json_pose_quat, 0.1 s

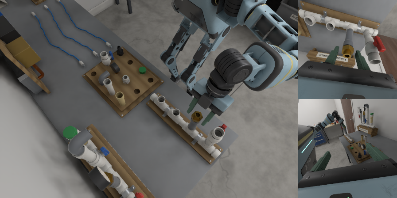R 392 -231 1148, 20 96 -18, 98 -21 -1, 110. L 506 492 1045, 40 4 -92, -10 100 0, 51. Base. Camera 754 592 1637, -24 -38 -89, -79 61 -5
{"right": {"position": [0.392, -0.231, 1.148], "rotation": [0.406, -0.597, -0.482, -0.497], "gripper": 0.110}, "left": {"position": [0.506, 0.492, 1.045], "rotation": [0.204, -0.049, 0.978, 0.012], "gripper": 0.051}, "base": [0.000, 0.000, 0.000]}

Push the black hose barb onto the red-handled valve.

{"right": {"position": [0.392, -0.231, 1.147]}, "left": {"position": [0.503, 0.491, 1.059], "rotation": [0.203, -0.049, 0.978, 0.012]}}
